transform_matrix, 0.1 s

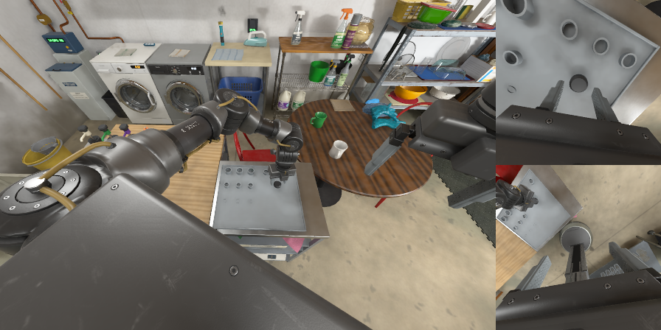R 367 -124 1358, 0 0 -100, 0 -100 0, 110. L 547 117 905, 0 0 -100, 64 -77 0, 54. Base. Head 30 53. Camera 114 37 1588, 52 30 -80, 50 -87 0
right matrix: 1.000 -0.001 -0.001 0.367 -0.001 -1.000 0.000 -0.124 -0.001 0.000 -1.000 1.358; gripper: 0.110
left matrix: 0.771 0.637 0.000 0.547 0.637 -0.771 0.003 0.117 0.002 -0.002 -1.000 0.905; gripper: 0.054
base: 0.000 0.000 0.000
head: 0.523 0.924

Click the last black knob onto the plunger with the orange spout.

right matrix: 1.000 -0.001 -0.001 0.367 -0.001 -1.000 -0.001 -0.124 -0.001 0.001 -1.000 1.358
left matrix: 0.771 0.637 0.001 0.548 0.637 -0.771 0.002 0.117 0.002 -0.001 -1.000 0.901
